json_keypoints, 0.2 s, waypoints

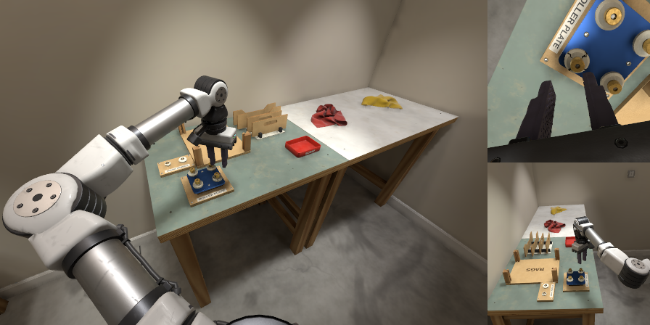R 709 188 124, 1 0 -100, 10 99 0, 30. Base. Camera 254 17 511, 76 15 -63, 19 -98 0
{"arm": {"points": [707.4, 187.9, 244.2, 706.1, 163.2, 124.2, 711.4, 212.9, 124.3]}, "base": [0.0, 0.0, 0.000]}

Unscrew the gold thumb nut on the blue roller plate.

{"arm": {"points": [711.2, 191.5, 232.2, 707.4, 167.3, 112.1, 717.6, 216.3, 112.3]}, "base": [-0.1, 0.4, -0.001]}
